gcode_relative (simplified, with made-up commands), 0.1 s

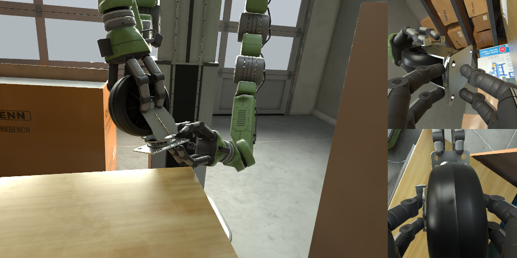R 541 -249 1007, 23 24 -94, 83 46 32, 60, tips 18 -41 146, 18 35 146, -18 36 146, -18 -46 147. L 522 -160 915, 38 -84 39, 43 -21 -88, 19, tips 18 17 147, 18 -18 147, -18 -18 147, -18 18 147. Camera 1105 -303 1183, -89 27 -37, 26 96 8

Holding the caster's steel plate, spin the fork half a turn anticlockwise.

T1 G91 G1 X0.0 Y0.0 Z0.0 A0.0 B0.0 C0.0 S45.4
T2 G91 G1 X0.3 Y-0.8 Z0.6 A0.0 B0.0 C0.0 S9.0
T2 M100 (thumb) 0.0 -1.5 0.0
T2 M100 (index) 0.0 1.1 0.0
T2 M100 (middle) 0.0 1.1 0.0
T2 M100 (ring) 0.0 -1.1 0.0
